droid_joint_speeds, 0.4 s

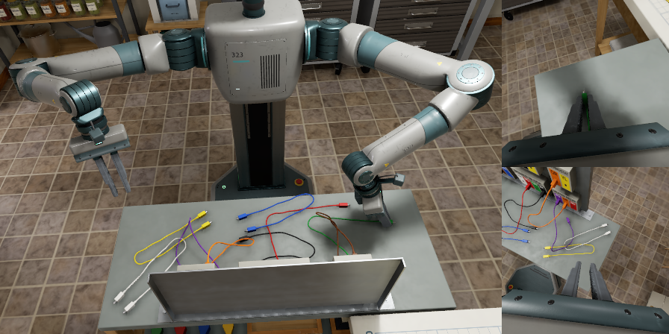R joints 101 73 -81 122 94 -89 30, 526 -383 226, 29 10 -95, 34 -94 0, 22. L joints 101 44 -121 117 74 -90 154, 546 355 18, 7 45 -89, 99 -16 0, 13. Torso joints 688. Base. Camera 1130 -25 1002, -64 -1 -77, 4 100 -5

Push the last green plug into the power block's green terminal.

[0.00, 0.00, 0.00, 0.00, 0.00, 0.00, 0.00, 0.83, 0.06, -0.03, 0.04, 0.11, 0.04, -0.06, -0.01, 1.00, 0.000, 0.000, 0.000, 0.000]
